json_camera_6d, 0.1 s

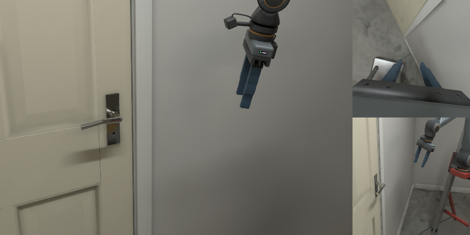R 179 -55 1026, -16 85 51, 1 -51 86, 64. Camera 1330, 2 -96 -29
{"arm": {"position": [0.179, -0.055, 1.026], "rotation": [-0.987, -0.141, -0.071, 0.011, -0.511, 0.860], "gripper": 0.064}}

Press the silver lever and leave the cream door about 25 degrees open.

{"arm": {"position": [0.146, -0.046, 1.019], "rotation": [-0.965, -0.169, -0.202, -0.054, -0.624, 0.780], "gripper": 0.064}}
